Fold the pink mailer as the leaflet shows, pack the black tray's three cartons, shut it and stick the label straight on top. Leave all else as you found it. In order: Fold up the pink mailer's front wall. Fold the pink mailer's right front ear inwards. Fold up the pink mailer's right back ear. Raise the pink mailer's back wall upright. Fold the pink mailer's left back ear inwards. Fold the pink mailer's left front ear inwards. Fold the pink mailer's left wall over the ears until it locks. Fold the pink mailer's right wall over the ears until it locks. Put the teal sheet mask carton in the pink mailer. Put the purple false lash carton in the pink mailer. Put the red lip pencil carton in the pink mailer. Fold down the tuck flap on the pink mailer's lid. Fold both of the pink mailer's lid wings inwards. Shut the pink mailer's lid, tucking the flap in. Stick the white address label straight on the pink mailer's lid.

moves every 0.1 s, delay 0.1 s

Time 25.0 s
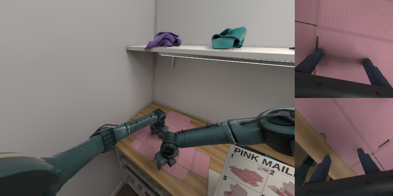C531 R521643317498600509583496556062e579546287 L520648362506599508581500441095e456589314 E519531

R502502504497473495500e493500502
R502504503498477496500e493501502
R502508503499487497500
R501510503500496499500
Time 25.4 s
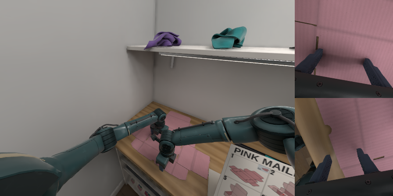C531 R522645318503600507556493583059e575546288 L520648362506599508581500441095e456589314 E519531

R501511503
R501511503
R501507502
hold
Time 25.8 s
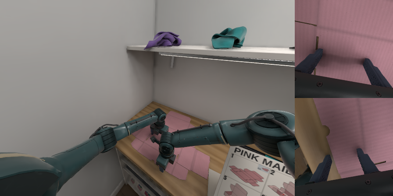C530 R522648319503600507555492583059e574549289 L520648362506599509581500441095e456589314 E519531

hold
R502503504
R504503507
R506503509
R507502510
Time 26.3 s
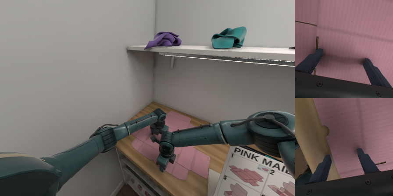C530 R522648320502600506555493583060e575549289 L520648362506599509581500441095e456589314 E519531

R506502508
hold
R505497507
R505492507
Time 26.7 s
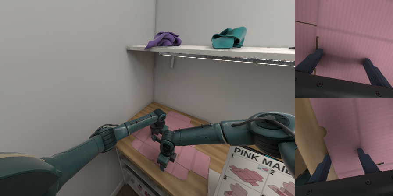C530 R523648321502600506555494583061e575549288 L520648362506599509581500441095e456589314 E519531

R505488508
R506486509
R508483511
R509481513
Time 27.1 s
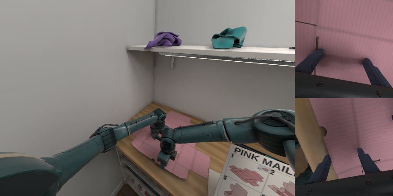C530 R523643321502600506555494583062e577546288 L520648362506599509581500441095e456589314 E519531

R510482516501500499497e505487498
R511484517e504487498
R505491509
R501498503
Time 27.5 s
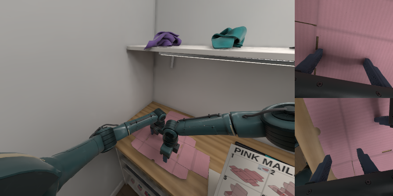C531 R527635326503600507555493583059e579541287 L520648362506599508581500441095e456589314 E519531

R496504493
R492508485
R496514481
R502519479
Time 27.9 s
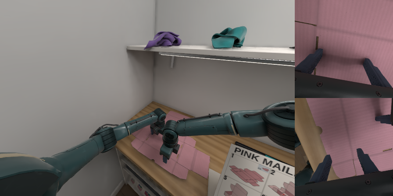C531 R525637322503600507555492583059e578542287 L520648362506599508581500441095e456589314 E519531

R507521482
R508521487
R505514494
hold
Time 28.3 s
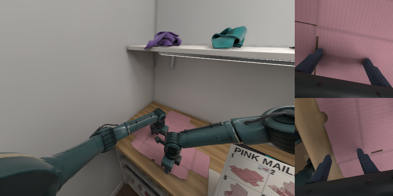C531 R527646314503600507555493583059e580546287 L520648362506599508581500441095e456589314 E519531

hold
hold
hold
R497503506
R494505510
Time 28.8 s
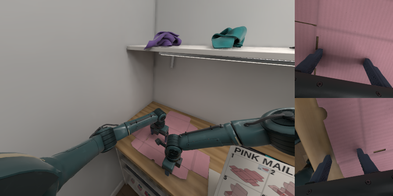C531 R527646315503600507555493583059e580546287 L520648362506599508581500441095e456589314 E519531

R493507512
R493507512
R498504512
R500502512
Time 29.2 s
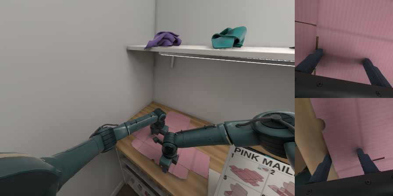C530 R525648319503600506555493583060e577549288 L520648362506599509581500441095e456589314 E519531

R502502509
R502501509
R503495510503500499500
R504488511504501499500
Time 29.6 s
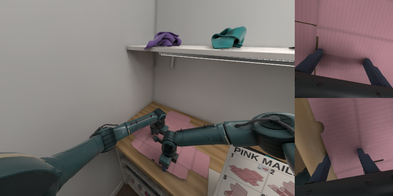C530 R525647320503600506554493584062e577549288 L520648362506599509581500441095e456589314 E519531

R505482513505501498508
R507480515505501498504
R512479517505501498490
R519479518504501498485
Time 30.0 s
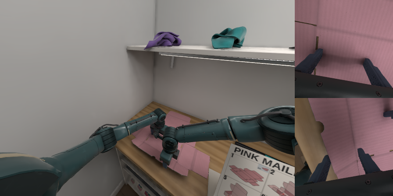C530 R526640321505599509554490583059e578545288 L520648362506599509581500441095e456589314 E519531

R528484520
R533491519502500498489
R532499522503500497500
R528506526504501497494e505502498
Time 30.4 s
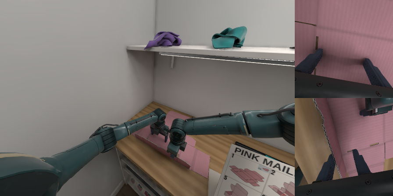C530 R538634330507599513554485583039e586540285 L520648362506599509581500441095e456589314 E519531

R522513524503500497500e500506500
R516516520502500498500e497511502
R510513512
R504505503501500499500
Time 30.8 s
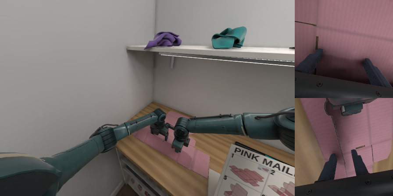C530 R544638337509598516554482582035e585544285 L520648362506599509581500441095e456589314 E519531

R495495490e505498498
R487486478e508492496
R482486470e505488497
R483489467500500499491
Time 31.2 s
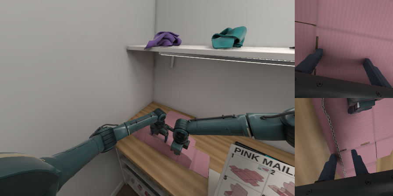C530 R539633328509598517554481582034e587540284 L520648362506599508581500441095e456589314 E519531

R489485470
R496480477
R500486488
hold
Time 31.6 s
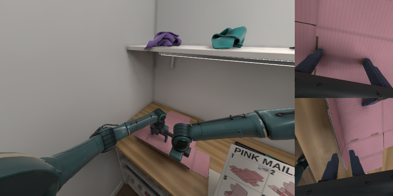C530 R536627318510598517554480582025e589535282 L520648362506599508581500441095e456589314 E519531

hold
hold
R502502492503507501497
R504502482506514502490
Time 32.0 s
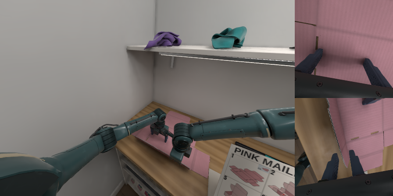C531 R536627316510598518558479579022e590534281 L520648362506599508581500441095e456589314 E519531

R504503479506516502500
R504505481506516502494
R506511485506516502500e503506499
R507517490506516502491
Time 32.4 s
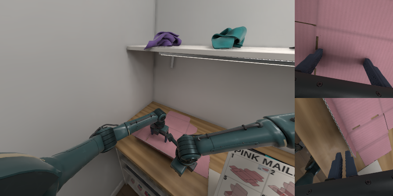C531 R539629307512596525575475560009e593535280 L520648362506599508581500441095e456589314 E519531

R506520497506517502500
R506522503506517501500
R506522506507516501500
R506521507507516502500
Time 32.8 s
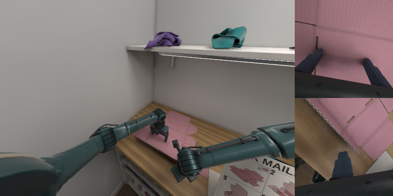C531 R541638307517594531589472537000e593544281 L520648362506599508581500441095e456589314 E519531

R506521508506516502500
R507520509506515502500e499518500
R514509516506513504500e508507495
R520497524506510507500e519496489
